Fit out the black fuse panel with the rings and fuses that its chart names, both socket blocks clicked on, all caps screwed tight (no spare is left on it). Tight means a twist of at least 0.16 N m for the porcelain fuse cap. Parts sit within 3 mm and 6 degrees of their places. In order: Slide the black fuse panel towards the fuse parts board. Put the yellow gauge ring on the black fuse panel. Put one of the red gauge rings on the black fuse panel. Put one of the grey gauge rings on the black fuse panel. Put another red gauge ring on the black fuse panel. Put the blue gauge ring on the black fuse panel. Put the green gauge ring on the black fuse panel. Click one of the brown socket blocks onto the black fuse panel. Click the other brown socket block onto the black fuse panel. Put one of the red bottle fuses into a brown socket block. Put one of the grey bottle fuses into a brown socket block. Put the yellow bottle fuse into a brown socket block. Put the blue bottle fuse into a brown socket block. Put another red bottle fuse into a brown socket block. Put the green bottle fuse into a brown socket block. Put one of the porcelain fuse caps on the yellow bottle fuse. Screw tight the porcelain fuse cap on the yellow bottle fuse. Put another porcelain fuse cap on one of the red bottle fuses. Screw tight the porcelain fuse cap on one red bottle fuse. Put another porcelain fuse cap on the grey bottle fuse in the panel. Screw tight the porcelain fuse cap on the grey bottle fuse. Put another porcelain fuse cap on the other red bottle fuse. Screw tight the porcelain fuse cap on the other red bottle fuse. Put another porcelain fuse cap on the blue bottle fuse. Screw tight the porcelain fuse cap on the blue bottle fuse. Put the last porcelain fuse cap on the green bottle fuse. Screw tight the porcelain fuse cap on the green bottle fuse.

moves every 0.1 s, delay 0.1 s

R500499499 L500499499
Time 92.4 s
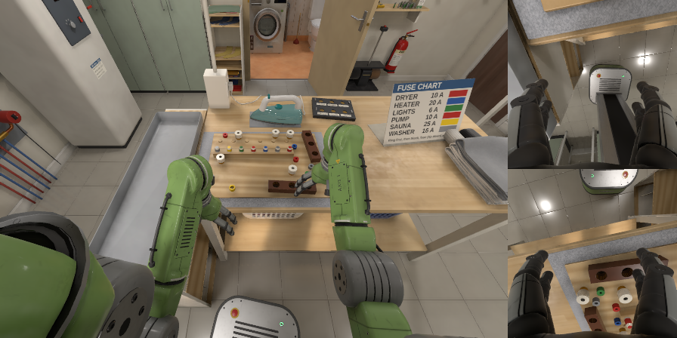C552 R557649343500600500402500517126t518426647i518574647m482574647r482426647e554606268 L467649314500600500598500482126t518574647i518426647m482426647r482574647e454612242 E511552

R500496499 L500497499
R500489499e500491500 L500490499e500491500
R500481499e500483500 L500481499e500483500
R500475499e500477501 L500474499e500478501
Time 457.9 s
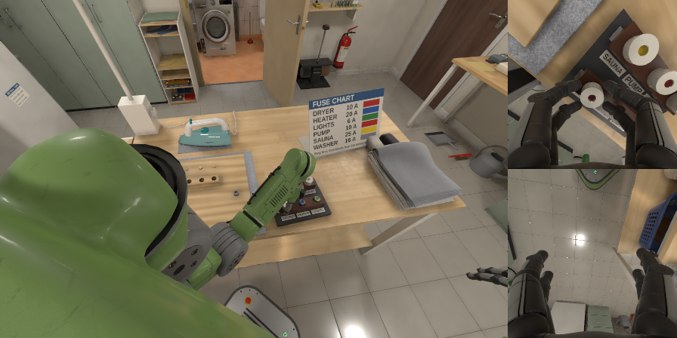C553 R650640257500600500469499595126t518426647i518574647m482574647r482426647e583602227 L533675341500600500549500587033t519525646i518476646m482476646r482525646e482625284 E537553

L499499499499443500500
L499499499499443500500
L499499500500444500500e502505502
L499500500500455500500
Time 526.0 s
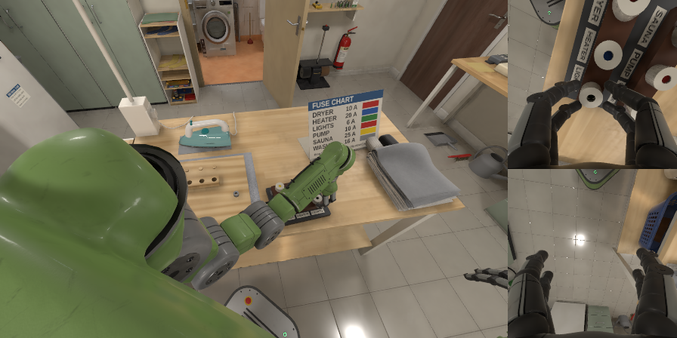C553 R650642257500600501469499595126t518426647i518574647m482574647r482426647e583605227 L564676348500600500438500579033t519525646i518475646m482476647r482525646e505626300 E537553

L498499499500442500500
L499499500500442500500
L499499500500442500500
L499499500500442500500
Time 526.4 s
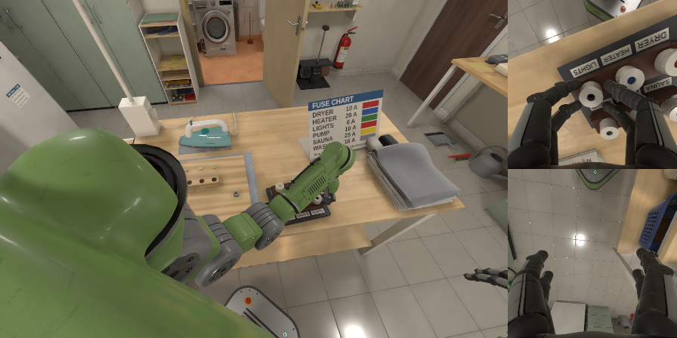C553 R650642257500600501469499595126t518426647i518574647m482574647r482426647e583605227 L564676348500600500400500509033t519525646i518475646m482476647r482525646e505627300 E537553

L498499499500442500500
L498500499500442500500
L499499500500442499500
L499499500500445499500
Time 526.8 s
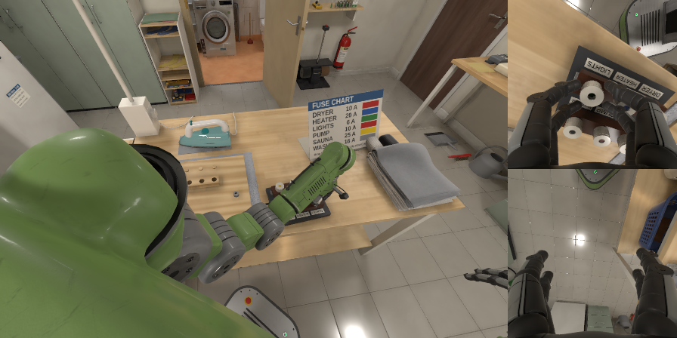C553 R650642257500600500469499595126t518426647i518574647m482574647r482426647e583605227 L564676348500600500426500433033t519525646i518475646m482476647r482525646e505629300 E537553

L498499500500463500500
L498499500500484500500
hold
L499500499
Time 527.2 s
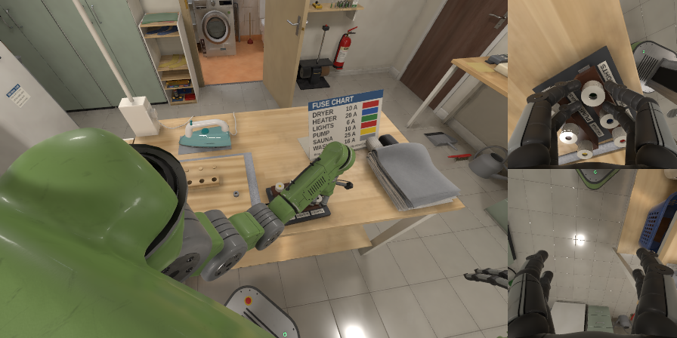C553 R650642257500600500469499595126t518426647i518574647m482574647r482426647e583605227 L564675348500600500471500404033t519525646i518475646m482476647r482525646e505630300 E537553

hold
Lt500498500i500501500m500502500r500499500
Lt500492500i500507500m500508500r500493500
L499500499t500497500i500502500m500501500r500498500
L499501499t500495499i500508498m500508498r500492498
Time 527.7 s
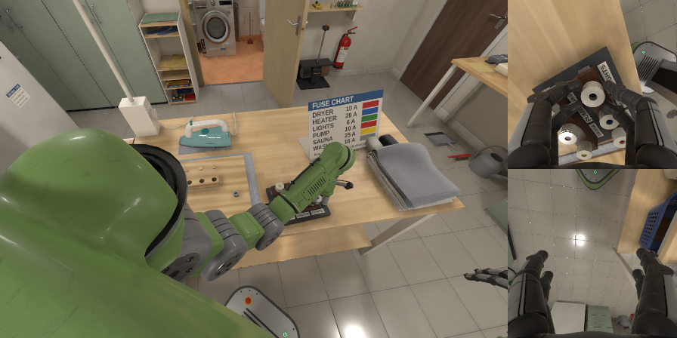C553 R650642257500600501469499595126t518426647i518574647m482574647r482426647e583605227 L564676348500600500471500404029t519522647i518477646m482478647r482523646e505630300 E537553

Lt500497500i500503500m500504500r500497500
Lt500496501i500503501r500497501
Lt500501500i500502501m500503501r500498501
Lt500499500i500501500m500501500r500499500
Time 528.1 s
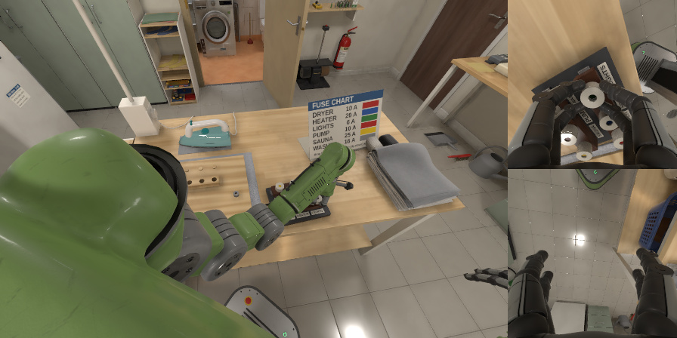C553 R650642257500600501469499595126t518426647i518574647m482574647r482426647e583605227 L564676348500600500471500404019t519517647i518482646m482483646r482518646e505630300 E537553

L498499500500502500500t500494498i500506498m500507498r500494498
L498499500500520500500t500490496i500512495m500512495r500489495
L499500500500542500500t500490496i500513495m500513494r500488495
L499499500500555500500t499490496i500513495m500512495r500489496
L498499499500558500500t499490497i500514495m500513495r500488496
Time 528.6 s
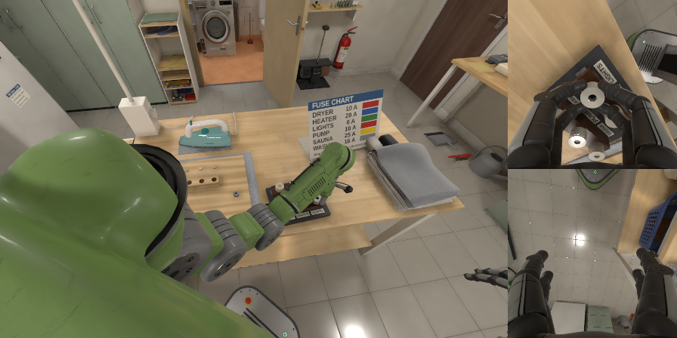C553 R650642257500600500469499595126t518426647i518574647m482574647r482426647e583605227 L564676348500600500445500416014t519515646i518485645m482487645r482514645e505629300 E537553

L498499499500558499500t499488496i500516494m500515494r500486495
L498499499500559499500t499487495i500518493m500517493r500485494
L498499500500558500500t499489495i500517493m500516493r500486494
L499499499500558500500t499490496i500515494m500515494r500488495
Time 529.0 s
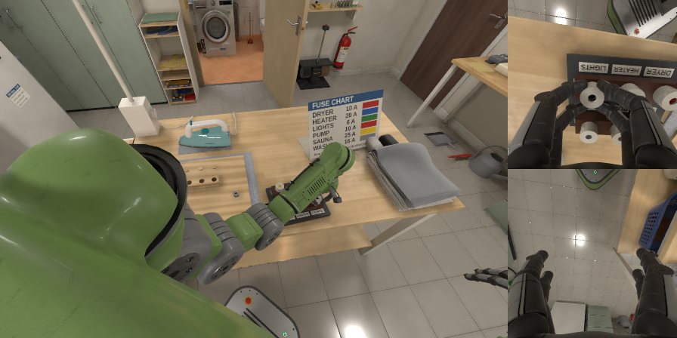C553 R649642257500600500469499595126t518426647i518574647m482574647r482426647e583605227 L564676348500600500404500473012t519513646i518485646m482487645r482512645e505628300 E537553

L499499499500558500500t499492497i500513495m500513495r500490496
L498499499500559499500i500512495m500512495r500491496
L498499499500558499500t499493497i500511496m500511496r500491497
L498499499500558500500m500510496r500492497
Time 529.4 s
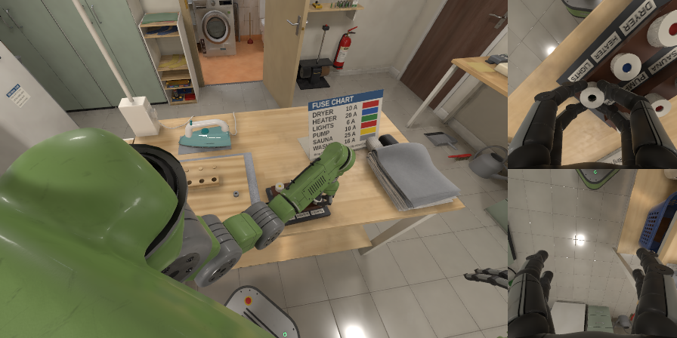C553 R649642257500600500469499595126t518426647i518574647m482574647r482426647e583605227 L564676348500600499421501561012t519514646i518485646m482487646r482513645e505627300 E537553

L498499499501558500500i500510496
L498499500501558500500t499493497r500493497
L498499500500558500500
L498499500500559500500
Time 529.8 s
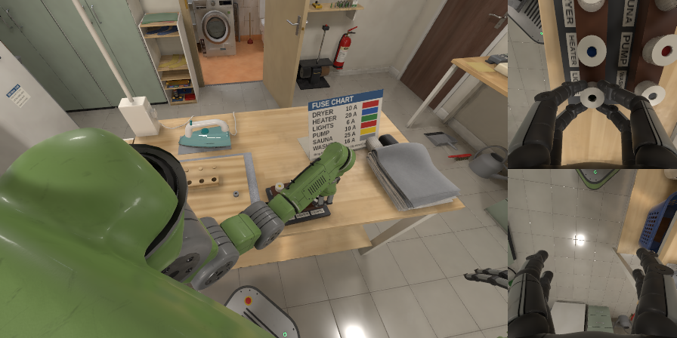C553 R649642257500600501469499595126t518426647i518574647m482574647r482426647e583605227 L564676348500600500490500600013t519514646i518485646m482487646r482513645e505625299 E537553

L497499500500559499500
L497499500500558499500r500491497
L498499500500558500500
L498499500500558500500t499492496i500511495m500512495r500490496
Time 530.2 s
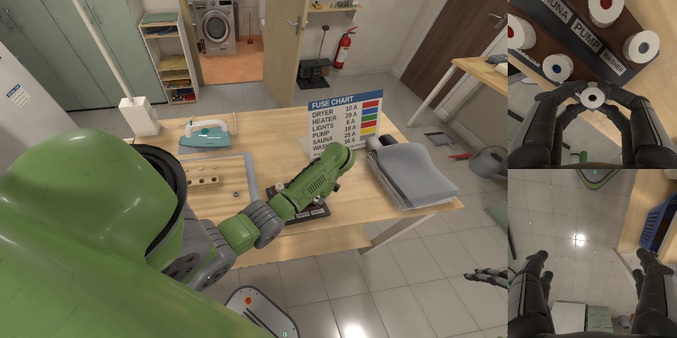C553 R649642257500600500469499595126t518426647i518574647m482574647r482426647e583605227 L564677348500600500567500574013t519514646i518485646m482487646r482513645e504623299 E537553

L498499500500558500500
L498499500500558499500t499491497i500512496
L498499501500558499500t499489496i500514495m500515494r500487495
L498499501500558500500t499488495i500516493m500516493r500485493
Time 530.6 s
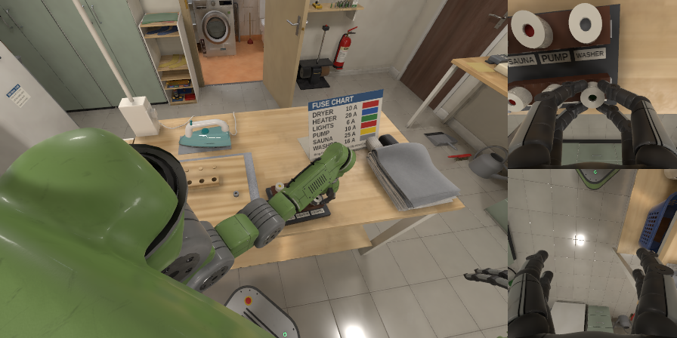C553 R649642257500600500469499595126t518426647i518574647m482574647r482426647e583605227 L564677348500600500600500502013t519514646i518486645m482487646r482513645e504621299 E537553

L498499500501558500500t499489495i500515494m500515493r500486494
L499499500500558500500t499490496i500513495m500513495r500488495
L498499500500558500500i500512495m500512495
L498499500500556499500r500489496
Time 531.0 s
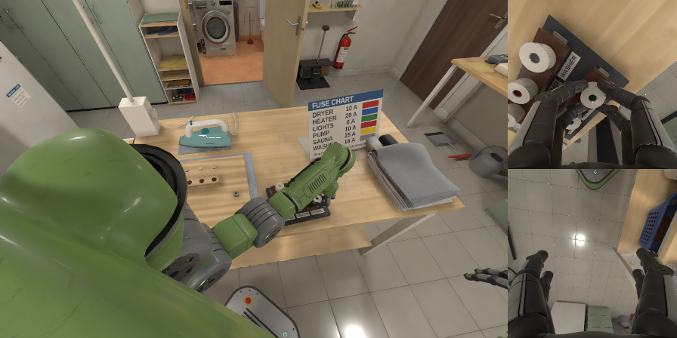C553 R650642257500600501469499595126t518426647i518574647m482574647r482426647e583605227 L564677348499600500569501428012t519514646i518486645m482488645r482513645e504618299 E537553

L498499500500538499500t499491497m500512495
L499499500500516500500i500511496m500511495r500490496
hold
Lt499492497i500510496m500510496r500491496
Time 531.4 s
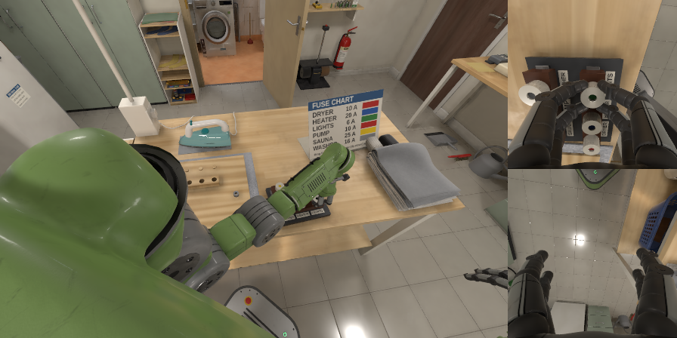C553 R650642257500600501469499595126t518426647i518574647m482574647r482426647e583605227 L564677348500600500522500402012t519514646i518486646m482488646r482513645e504617299 E537553

Li500509496m500509496r500492497
L498498500t499496498i500506498m500505498r500496498
Lt499504500i500497500m500496500r500504501
Lt499509500i500491501m500490501r500510501
Lt499509500i500490501m500489501r500511501
Lt500507500i500491501m500490501r500510501
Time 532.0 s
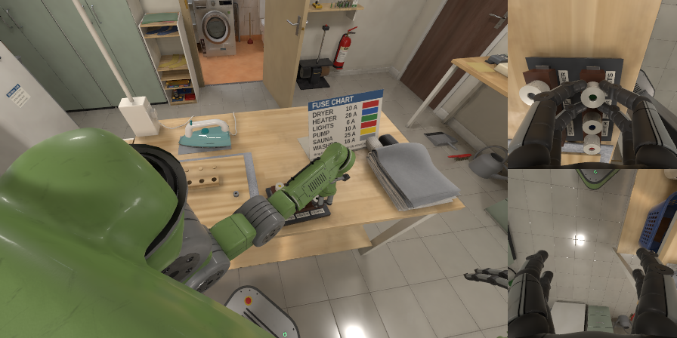C553 R650642257500600500469499595126t518426647i518574647m482574647r482426647e583605227 L564677348500600500522500402020t519519646i518483646m482484646r482517646e504617299 E537553

L499499499500498500500t500503500i500496500m500496500r500504500
L499499499500480500500t500500501i500499500
L499499500500460500500t500499500r500499500
L499500500500448500500
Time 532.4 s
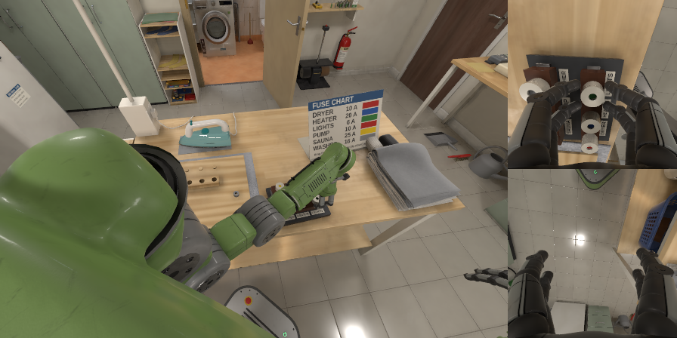C553 R650642257500600501469499595126t518426647i518574647m482574647r482426647e583605227 L564676348500600500532501405034t518525647i518475647m482475647r482525646e504617299 E537553

L499499500500445500500
L498500499500445500500
L498499499500445500500
L499499500500445500500
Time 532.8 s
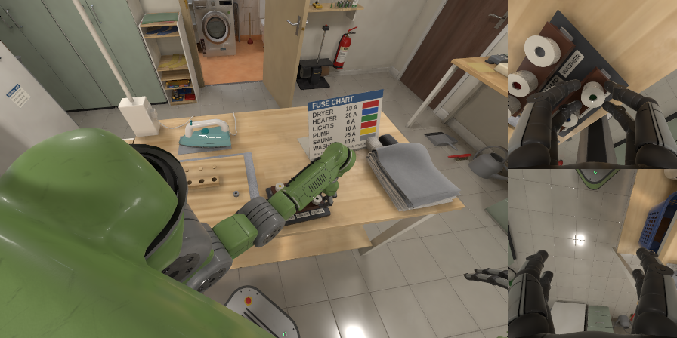C553 R650642257500600500469499595126t518426647i518574647m482574647r482426647e583605227 L564676348499600500588501453033t518524646i518475647m482475647r482525647e504619299 E537553

L499499500500444500500
L499500500500444500500
L499500500500445500500
L499499499500445500500
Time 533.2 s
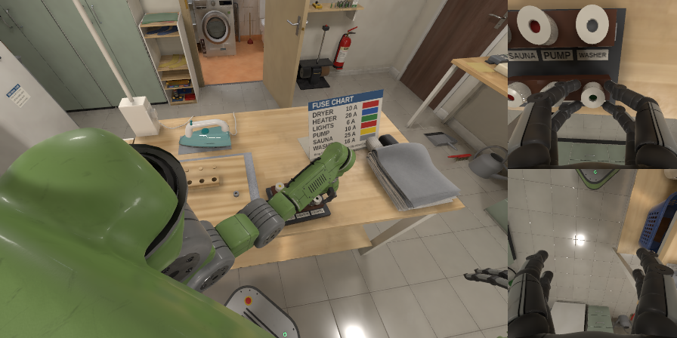C553 R650642257500600501469499595126t518426647i518574647m482574647r482426647e583605227 L564677348500600500596500529033t518524646i518475647m482475647r482525647e505622300 E537553

L498499499500445500500
L498499499500445500500
L499499500500445500500
L499500500500445500500
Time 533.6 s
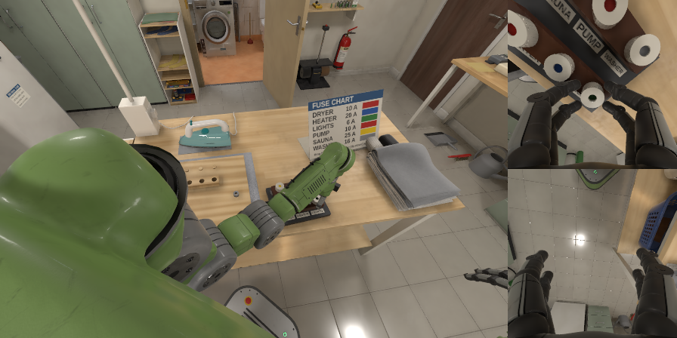C553 R650642257500600501469499595126t518426647i518574647m482574647r482426647e583605227 L564676348500600500548500588033t518524646i518475647m482475647r482525647e505624299 E537553

L499500500500445500500
L498499500500445500500
L499499500500445500500
L498500499499444500500
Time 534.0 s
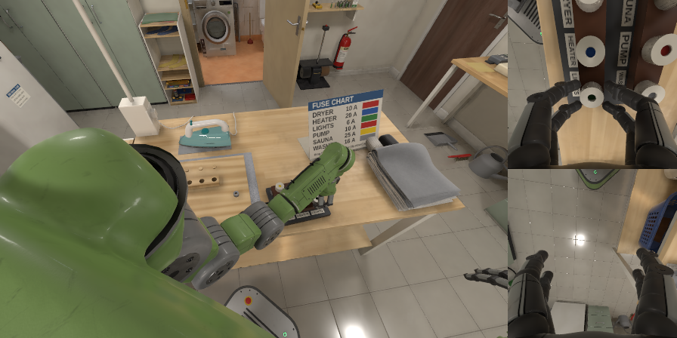C553 R650642257500600500469499595126t518426647i518574647m482574647r482426647e583605227 L564676348500600500472500596033t518524646i518475647m482475647r482525647e505626300 E537553

L499499499500445500500
L499499500500445500500
L499500500500445500500
L498499500500445500500
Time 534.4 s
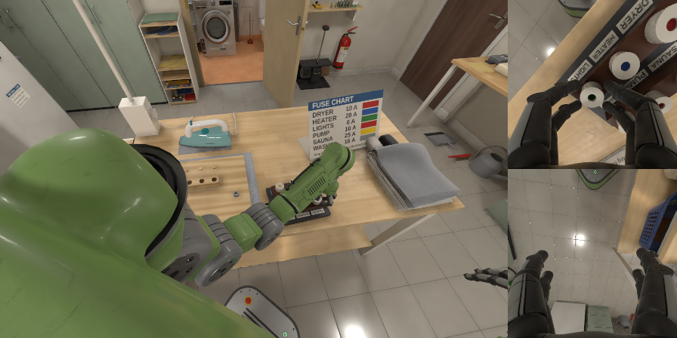C553 R650642257500600501469499595126t518426647i518574647m482574647r482426647e583605227 L564676348500600500412500548033t518524646i518475647m482475647r482525647e505628300 E537553

L498499499500445500500
L498500499500444500500
L499499500500444500500
L499499500500445500500
